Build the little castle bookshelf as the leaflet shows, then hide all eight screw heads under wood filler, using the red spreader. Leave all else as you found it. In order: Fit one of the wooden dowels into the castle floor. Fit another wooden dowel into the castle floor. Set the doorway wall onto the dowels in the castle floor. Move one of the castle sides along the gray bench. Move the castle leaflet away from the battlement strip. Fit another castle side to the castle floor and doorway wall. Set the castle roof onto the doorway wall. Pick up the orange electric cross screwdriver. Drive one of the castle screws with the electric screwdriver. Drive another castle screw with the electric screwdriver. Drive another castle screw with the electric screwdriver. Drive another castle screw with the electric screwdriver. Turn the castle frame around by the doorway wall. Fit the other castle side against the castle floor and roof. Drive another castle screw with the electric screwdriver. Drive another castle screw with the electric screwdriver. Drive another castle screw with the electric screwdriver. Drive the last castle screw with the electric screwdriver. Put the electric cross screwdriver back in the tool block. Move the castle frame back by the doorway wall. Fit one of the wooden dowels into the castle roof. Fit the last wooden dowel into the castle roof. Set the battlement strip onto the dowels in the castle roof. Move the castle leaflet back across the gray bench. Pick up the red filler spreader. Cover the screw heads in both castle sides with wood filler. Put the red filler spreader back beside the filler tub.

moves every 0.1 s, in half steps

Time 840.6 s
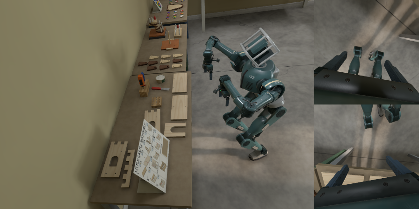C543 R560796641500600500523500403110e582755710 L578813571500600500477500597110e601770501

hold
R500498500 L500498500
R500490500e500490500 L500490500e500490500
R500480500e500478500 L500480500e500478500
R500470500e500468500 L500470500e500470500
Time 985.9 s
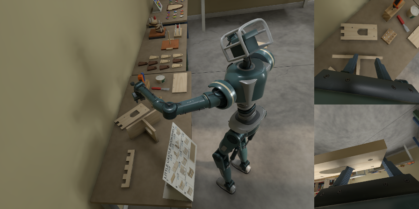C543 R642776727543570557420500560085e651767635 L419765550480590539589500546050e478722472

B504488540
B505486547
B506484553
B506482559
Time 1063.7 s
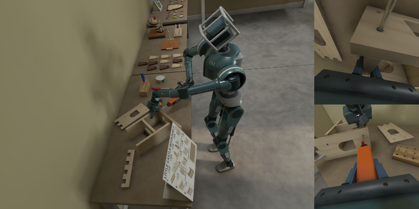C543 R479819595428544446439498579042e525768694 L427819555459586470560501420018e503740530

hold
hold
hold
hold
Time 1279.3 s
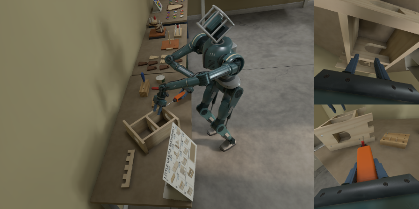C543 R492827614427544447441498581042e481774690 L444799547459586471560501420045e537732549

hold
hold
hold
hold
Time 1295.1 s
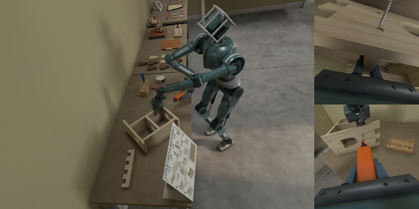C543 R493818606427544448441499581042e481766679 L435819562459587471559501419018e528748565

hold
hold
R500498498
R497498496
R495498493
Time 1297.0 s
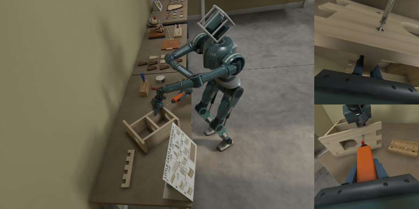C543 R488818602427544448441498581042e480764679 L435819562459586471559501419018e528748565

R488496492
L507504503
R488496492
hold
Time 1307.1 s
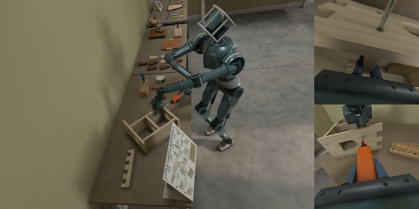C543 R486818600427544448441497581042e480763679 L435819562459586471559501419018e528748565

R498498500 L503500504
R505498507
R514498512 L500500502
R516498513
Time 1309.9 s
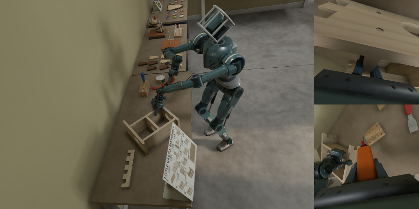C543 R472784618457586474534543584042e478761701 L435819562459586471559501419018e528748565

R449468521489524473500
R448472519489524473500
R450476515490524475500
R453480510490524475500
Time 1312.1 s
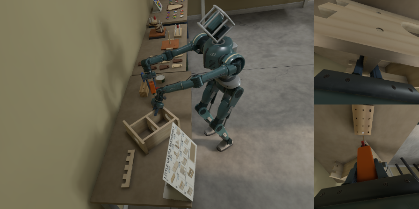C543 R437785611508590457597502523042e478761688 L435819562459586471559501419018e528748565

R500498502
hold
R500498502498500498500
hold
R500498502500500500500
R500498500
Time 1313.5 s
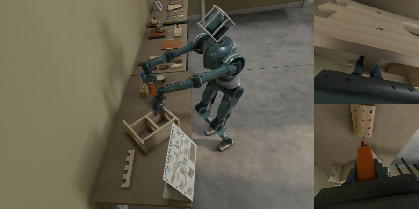C543 R437793611509590457597501523042e479765689 L435819562459586471559501419018e528748565

R500498500
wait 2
R500498500
R500500500
R500504500
R500510500
R500510500
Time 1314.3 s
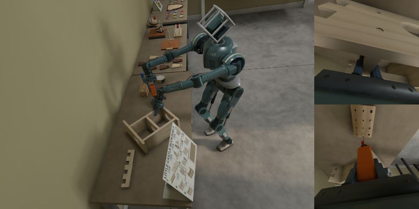C543 R437794610509590456597502523042e479766689 L435819562459586471559501419018e528748565

R502510500
hold
R500506500
hold
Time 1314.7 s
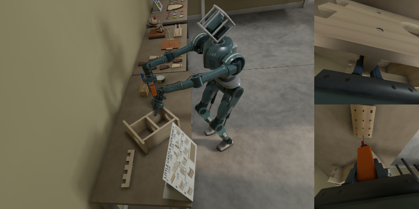C543 R437794610509590457597502523042e479766689 L435819562459586471559501419018e528748565

hold
hold
hold
hold
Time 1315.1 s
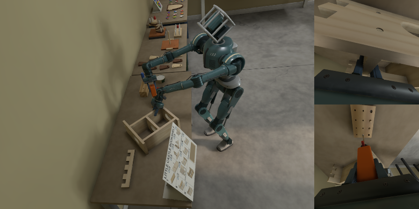C543 R437794610509590457597501523042e479766689 L435819562459586471559501419018e528748565

hold
hold
hold
hold
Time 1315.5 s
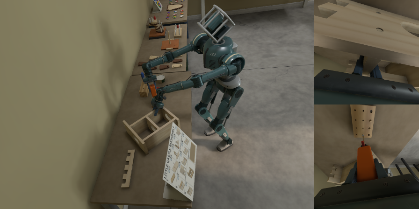C543 R437794610509590456597501523042e479766689 L435819562459586471559501419018e528748565

hold
hold
hold
hold
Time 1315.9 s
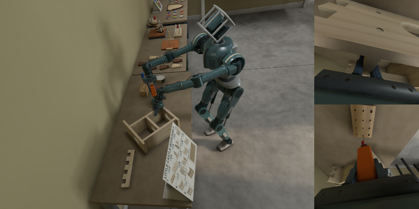C543 R437794610509590456597501523042e479766689 L435819562459586471559501419018e528748565

hold
hold
hold
R500498502
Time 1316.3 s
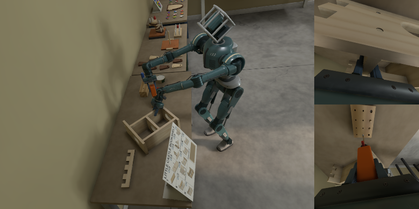C543 R437794610509590456597501523042e479766689 L435819562459586471559501419018e528748565

R500488502
R500470500
R500452500
R500442500500498500500
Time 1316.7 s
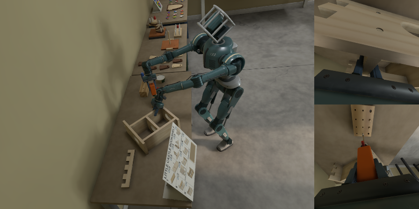C543 R437789610509590457597501523042e478764688 L435819562459586471559501419018e528748565

R500436498502496502500
R499426494509490507500
R499418492514482512500
R501420492519476515500
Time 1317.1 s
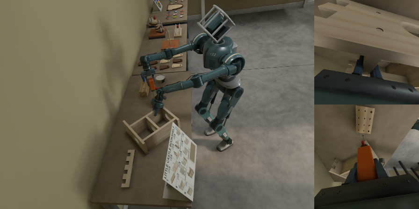C543 R437774609508592463595504530042e478752682 L435819562459586471559501419018e528748565

R503428493521476517500
R506440497521474519500
R506450499521474519500
R508460501521472517500
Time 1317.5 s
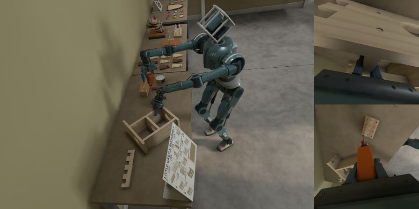C543 R438761608501598479587510549042e480739673 L435819562459586471559501419018e528748565

R514464502521472517500
R519472503519472517500e507472495
R523478504517470517500e501474508
R526486508515470518500e497478521
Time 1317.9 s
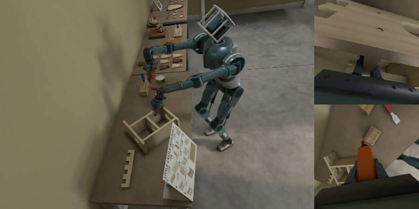C543 R442755609491599493573511568042e482732671 L435819562459586471559501419018e528748565

R530494507515468516500e496480527
R534504508515468516500e496478533
R540510509513468516500e494476538
R545520513513470516500e495480541
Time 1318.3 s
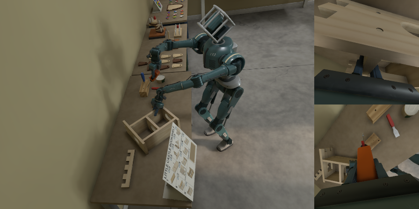C543 R449756610479598500553511584042e481728678 L435819562459586471559501419018e528748565

R547526514513468516500e498474537
R551534514511468516500e496488535
R553542513511468516500e495502529
R555550513509468519500
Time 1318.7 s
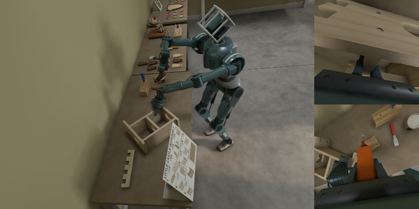C543 R460763613467594502530509595042e480726685 L435819562459586471559501419018e528748565

R557556513507468519500
R559562510505468519500
R561570510505466519500
R558574508503468520500
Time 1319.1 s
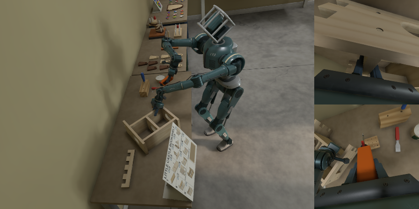C543 R472777615453588496505507600042e478730689 L435819562459586471559501419018e528748565

R558578506503468520500
R556580505501468520500
R551582501501468520500
R546584498500470522500
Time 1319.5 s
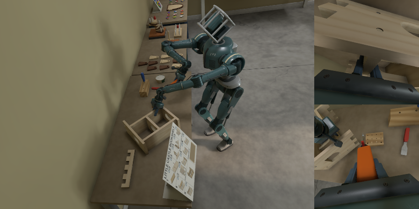C543 R484795616442580485481504598042e477738687 L435819562459586471559501419018e528748565

R543586493496470523500
R538584487494470525500
R532584484492472526500
R525582482490476526500e513568459
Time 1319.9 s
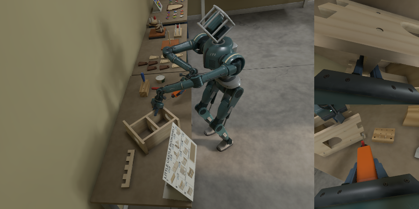C543 R492814614433568469459502591042e478749678 L435819562459586471559501419018e528748565

R518580477489476528500e518574462
R514576473487478529500e523566458
R509570472486480527500e525570469
R506554477490484522500e521570492
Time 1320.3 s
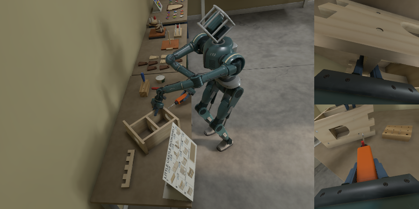C543 R495831609428550453445499583042e483764671 L435819562459586471559501419018e528748565

R502534487492490515500e514556510
R499514494e508532511
Re503510504
hold
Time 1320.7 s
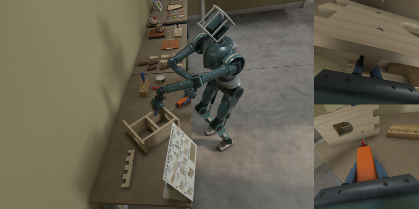C543 R496836607427544448441498581042e485772672 L435819562459586471559501419018e528748565

hold
R498498498e501506506
R495498497e500510512
R491498495e498510514
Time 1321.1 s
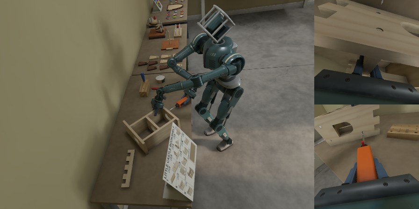C543 R495836607427544448441498581042e485773673 L435819562459586471559501419018e528748565

R489500494e500510512
R489500494
R493498495
R498498498498500502500
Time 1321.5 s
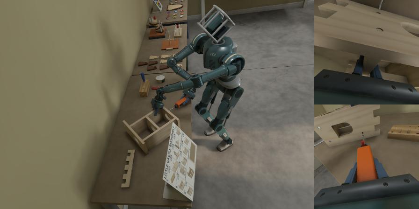C543 R493836605427544448441498581042e484773675 L435819562459586471559501419018e528748565

R500498500
hold
hold
R498498498
R495498497
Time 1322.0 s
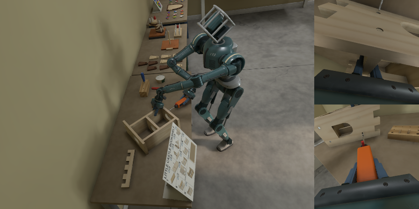C543 R493836605427544448441498581042e484774675 L435819562459586471559501419018e528748565

R493498495
R493500495
R493500495
R495498497
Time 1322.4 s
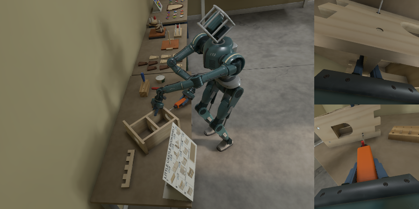C543 R491837604427544448441498581042e484773675 L435819562459586471559501419018e528748565

R498498498
hold
hold
hold
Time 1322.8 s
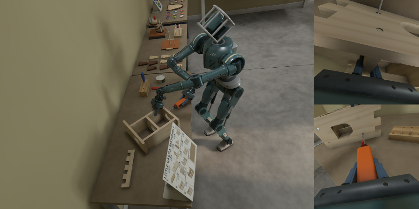C543 R491837604427544448441498581042e484773675 L435819562459586471559501419018e528748565

R495498497
R491498493
R486498490
R486498490 L503500504
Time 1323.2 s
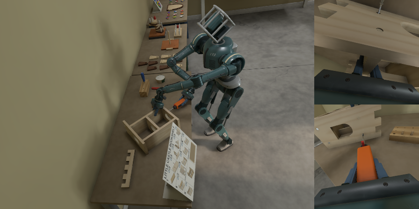C543 R489837602427544448441498581042e484773675 L435819562459586471559501419018e528748565

R486498490
R488498492 L505502505
R489496494
R486496492 L507504507
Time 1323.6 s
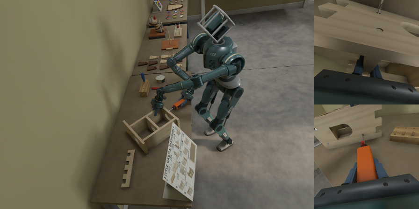C543 R488837602427544448441498581042e484772675 L435819562459586471559501420018e528748565

hold
hold
hold
R486496492
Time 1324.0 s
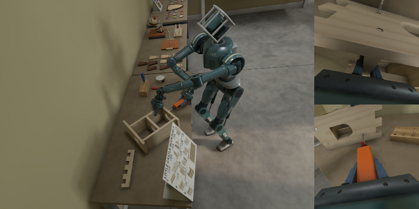C543 R488837601427544448441498581042e484772675 L435819562459586471559501420018e528748565

hold
hold
R486498492
hold
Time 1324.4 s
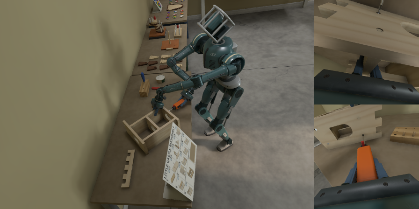C543 R488837601427544448441498581042e484772674 L435819562459586471559501420018e528748565

hold
hold
hold
hold
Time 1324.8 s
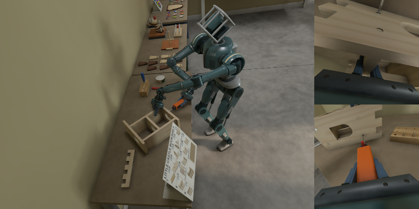C543 R488837601427544448441498581042e484772674 L435819562459586471559501420018e528748565

R489496494
hold
hold
R489498494
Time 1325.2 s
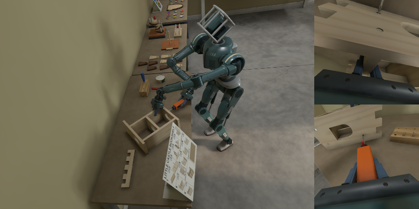C543 R487837601427544448441498581042e484772674 L435819562459586471559501420018e528748565

hold
R488498492
hold
hold
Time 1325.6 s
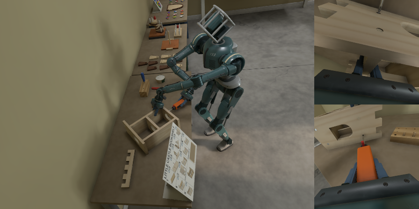C543 R487837601426544448442498581042e484772674 L435819562459586471559501420018e528748565

R487496494
hold
hold
R486498492
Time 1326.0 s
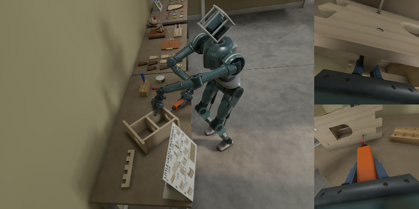C543 R487837601427544448441498581042e484772675 L435819562459586471559501420018e528748565

hold
hold
hold
hold
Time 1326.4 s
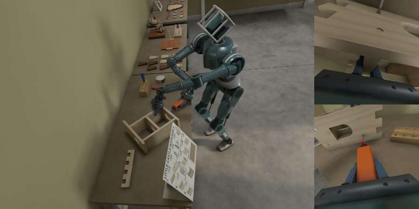C543 R487837601427544448441498581042e484772674 L435819562459586471559501420018e528748565

hold
hold
hold
R486496492
